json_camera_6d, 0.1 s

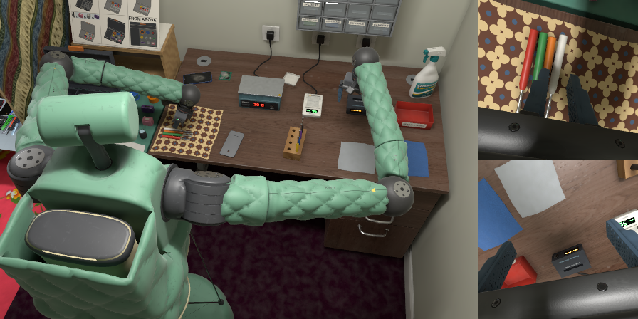R 440 -217 1669, 5 59 81, -92 -29 26, 110. L -276 -159 1932, -37 48 80, 18 -80 57, 23. Base. Camera 1673, -5 -59 -81
{"right": {"position": [0.440, -0.217, 1.669], "rotation": [-0.390, 0.756, -0.526, -0.920, -0.291, 0.263], "gripper": 0.110}, "left": {"position": [-0.276, -0.159, 1.932], "rotation": [-0.910, -0.357, -0.210, 0.184, -0.803, 0.567], "gripper": 0.023}, "base": [0.000, 0.000, 0.000]}

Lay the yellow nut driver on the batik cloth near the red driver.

{"right": {"position": [0.440, -0.217, 1.669], "rotation": [-0.390, 0.756, -0.526, -0.920, -0.291, 0.263], "gripper": 0.110}, "left": {"position": [-0.275, -0.167, 1.921], "rotation": [-0.911, -0.356, -0.210, 0.183, -0.804, 0.566], "gripper": 0.023}, "base": [0.000, 0.000, 0.000]}
